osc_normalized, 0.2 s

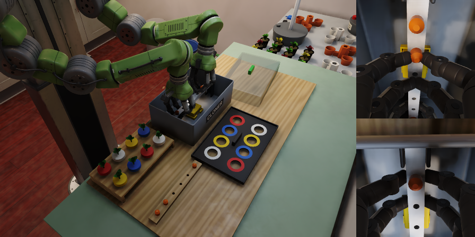R 429 113 88, 0 0 -100, -100 0 0, 13, tips 18 -14 145, 18 15 145, -18 15 146, -18 -14 145. L 429 250 108, 0 -21 -98, 100 1 0, 7, tips 18 12 145, 18 -11 144, -18 -4 146, -18 5 146. Base. Camera 857 -464 774, -43 56 -71, 82 58 -3

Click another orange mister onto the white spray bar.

[-0.009, 0.000, 0.006, 0.000, 0.000, 0.000, 1.00, 0.000, -0.171, 0.111, 0.000, 0.228, 0.180, 0.000, 0.228, 0.186, 0.000, -0.226, 0.180, -0.004, -0.003, 0.006, 0.000, 0.000, 0.000, 1.00, -0.001, 0.166, 0.110, 0.000, -0.218, 0.178, 0.000, -0.222, 0.211, 0.000, 0.222, 0.208, 0.000, 0.000, 0.000]
